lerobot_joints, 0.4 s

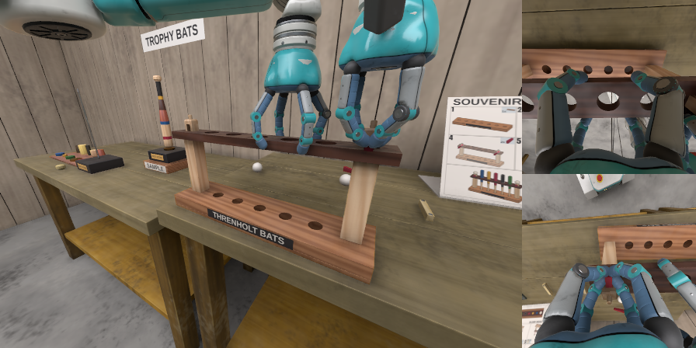R joints 107 38 -84 101 -76 83 -122, 420 -54 194, 7 -4 -100, 90 42 4, 6, tips 0 -7 120, 7 0 120, 0 12 122, -13 0 122. L joints 92 30 -67 83 -88 96 9, 483 47 176, 2 -1 -100, 46 -89 2, 80, tips 0 47 123, 46 0 123, 0 -46 122, -45 0 123. Torso joints 399. Base. Head 13 20. Camera 168 22 231, 91 22 -34, 23 -97 0
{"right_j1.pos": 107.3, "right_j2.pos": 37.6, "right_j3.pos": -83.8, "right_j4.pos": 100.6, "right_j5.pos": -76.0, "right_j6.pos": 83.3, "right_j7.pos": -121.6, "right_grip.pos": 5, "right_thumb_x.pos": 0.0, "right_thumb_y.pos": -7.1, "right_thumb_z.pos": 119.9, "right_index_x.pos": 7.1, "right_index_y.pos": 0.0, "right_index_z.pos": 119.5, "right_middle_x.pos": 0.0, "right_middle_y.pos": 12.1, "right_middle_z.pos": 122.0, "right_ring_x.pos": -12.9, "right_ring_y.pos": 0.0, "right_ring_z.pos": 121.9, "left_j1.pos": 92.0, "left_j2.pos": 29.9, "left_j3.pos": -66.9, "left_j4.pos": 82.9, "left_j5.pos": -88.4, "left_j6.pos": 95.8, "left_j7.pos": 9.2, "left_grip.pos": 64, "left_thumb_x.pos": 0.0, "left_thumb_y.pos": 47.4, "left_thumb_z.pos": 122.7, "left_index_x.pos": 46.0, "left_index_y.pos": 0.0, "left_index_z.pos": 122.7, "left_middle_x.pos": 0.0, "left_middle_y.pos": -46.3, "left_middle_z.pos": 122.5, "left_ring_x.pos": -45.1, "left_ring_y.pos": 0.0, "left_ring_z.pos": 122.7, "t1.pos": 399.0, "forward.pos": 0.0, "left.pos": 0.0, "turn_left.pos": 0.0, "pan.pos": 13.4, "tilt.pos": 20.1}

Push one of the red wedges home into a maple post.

{"right_j1.pos": 108.3, "right_j2.pos": 37.3, "right_j3.pos": -84.6, "right_j4.pos": 101.3, "right_j5.pos": -75.5, "right_j6.pos": 82.7, "right_j7.pos": -119.8, "right_grip.pos": 0, "right_thumb_x.pos": 0.0, "right_thumb_y.pos": 1.0, "right_thumb_z.pos": 114.8, "right_index_x.pos": -6.4, "right_index_y.pos": 0.0, "right_index_z.pos": 110.9, "right_middle_x.pos": 0.0, "right_middle_y.pos": -7.6, "right_middle_z.pos": 109.8, "right_ring_x.pos": 6.4, "right_ring_y.pos": 0.0, "right_ring_z.pos": 110.6, "left_j1.pos": 91.5, "left_j2.pos": 30.4, "left_j3.pos": -67.0, "left_j4.pos": 84.2, "left_j5.pos": -88.7, "left_j6.pos": 95.4, "left_j7.pos": 7.8, "left_grip.pos": 52, "left_thumb_x.pos": 0.0, "left_thumb_y.pos": 19.3, "left_thumb_z.pos": 116.4, "left_index_x.pos": 4.8, "left_index_y.pos": -1.0, "left_index_z.pos": 108.7, "left_middle_x.pos": 0.0, "left_middle_y.pos": -5.4, "left_middle_z.pos": 109.0, "left_ring_x.pos": -5.4, "left_ring_y.pos": -1.0, "left_ring_z.pos": 109.8, "t1.pos": 398.8, "forward.pos": 0.0, "left.pos": 0.0, "turn_left.pos": 0.0, "pan.pos": 13.4, "tilt.pos": 20.1}
